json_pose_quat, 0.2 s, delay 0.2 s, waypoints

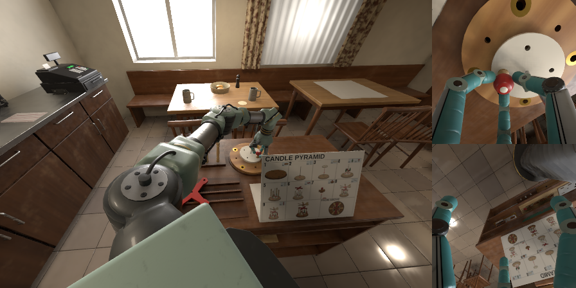R 402 -205 391, 0 0 -100, 0 100 0, 142, tips 0 -82 147, 71 41 147, -71 41 147. L 603 421 86, -1 5 -100, -68 73 4, 30, tips 0 23 146, 21 -11 146, -20 -11 146. Base. Head 56 41. Camera 74 70 671, 42 62 -66, 83 -56 0
{"right": {"position": [0.402, -0.205, 0.391], "rotation": [0.001, 0.000, -1.000, 0.000], "gripper": 0.142, "thumb": [0.000, -0.082, 0.147], "index": [0.071, 0.041, 0.147], "middle": [-0.071, 0.041, 0.147]}, "left": {"position": [0.603, 0.421, 0.086], "rotation": [0.004, -0.367, 0.930, 0.024], "gripper": 0.030, "thumb": [0.000, 0.023, 0.146], "index": [0.021, -0.011, 0.146], "middle": [-0.020, -0.011, 0.146]}, "base": [0.000, 0.000, 0.000], "head": [0.980, 0.721]}

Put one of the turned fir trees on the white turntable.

{"right": {"position": [0.403, -0.205, 0.391], "rotation": [0.000, 0.000, -1.000, 0.000]}, "left": {"position": [0.603, 0.422, 0.086], "rotation": [0.003, -0.367, 0.930, 0.019], "gripper": 0.042, "thumb": [0.000, 0.028, 0.146], "index": [0.025, -0.014, 0.146], "middle": [-0.025, -0.014, 0.146]}, "base": [0.000, 0.001, -0.001], "head": [0.977, 0.721]}
